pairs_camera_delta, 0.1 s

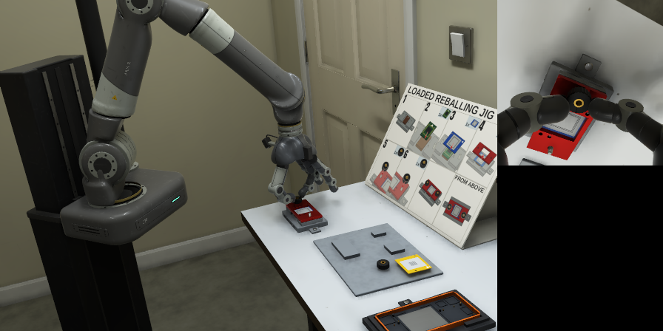R 126 84 1427, 13 93 35, 77 -32 55, 17, tips 0 -22 158, 30 111 168, 0 18 160, -30 104 172. Base. Camera 644, -13 -93 -35

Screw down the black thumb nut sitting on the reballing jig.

position x=-1 y=+0 z=+1 rotation rx=+3.1 ry=+23.3 rz=+8.9 grip=-14 thumb thumb_x=+0 thumb_y=+3 thumb_z=-2 index index_x=+0 index_y=+1 index_z=+0 middle middle_x=+0 middle_y=-4 middle_z=-2 ring ring_x=+0 ring_y=+0 ring_z=+0 | base forward=+0 left=+0 turn_left=+0.0
